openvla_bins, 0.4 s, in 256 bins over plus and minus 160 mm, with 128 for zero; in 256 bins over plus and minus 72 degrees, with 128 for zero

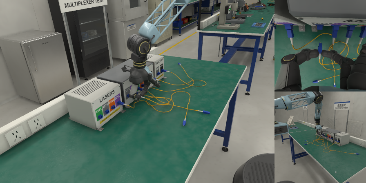R 17 29 1069, 3 83 55, 58 -47 67, 5, tips 0 -16 157, 30 127 155, 0 13 160, -30 126 156. Camera 585, -7 -89 -46

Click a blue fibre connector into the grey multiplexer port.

108 130 143 128 129 128 0 128 128 128 128 128 128 128 128 128 128 128 128
